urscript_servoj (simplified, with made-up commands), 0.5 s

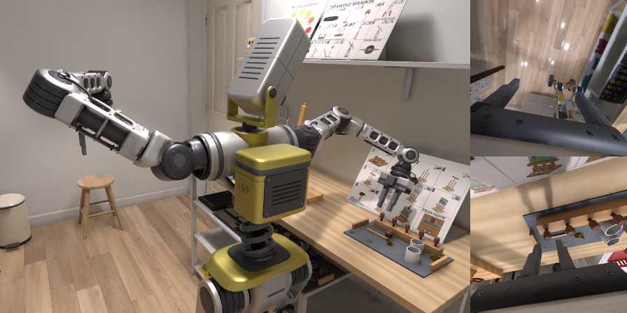R joints 109 65 98 83 57 83 -47, -47 -580 97, 1 44 -90, -100 2 0, 30. L joints -21 126 35 106 124 -89 33, 382 315 329, 0 0 -100, 0 -100 0, 110. Torso joints 472. Base. Camera -662 505 612, 80 -52 -29, -54 -84 3
right: servoj([1.9015, 1.1297, 1.7190, 1.4412, 0.9970, 1.4430, -0.8271])
right: rq_move(186)
left: servoj([-0.3637, 2.1951, 0.6066, 1.8478, 2.1693, -1.5553, 0.5746])
left: rq_move(0)
set_torso([0.472])
set_base([0.000, 0.000, 0.0000])

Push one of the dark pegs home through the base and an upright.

right: servoj([1.8950, 1.1601, 1.7978, 1.4276, 0.9826, 1.3771, -0.7943])
